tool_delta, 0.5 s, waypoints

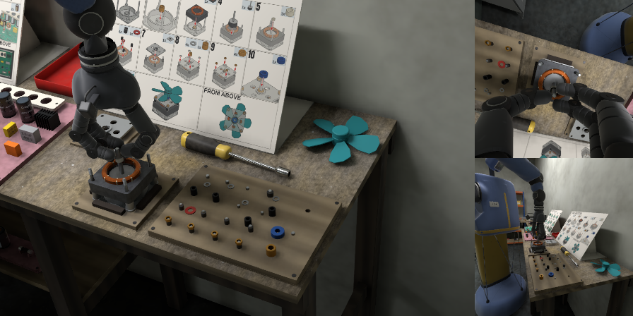R -253 692 913, -1 100 0, -96 -1 27, 3, tips 0 -15 159, 15 13 161, -15 9 159. Camera 766, -5 62 79, 100 7 0

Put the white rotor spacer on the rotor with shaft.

R500500512500500500497t500503498i500496499m500499500
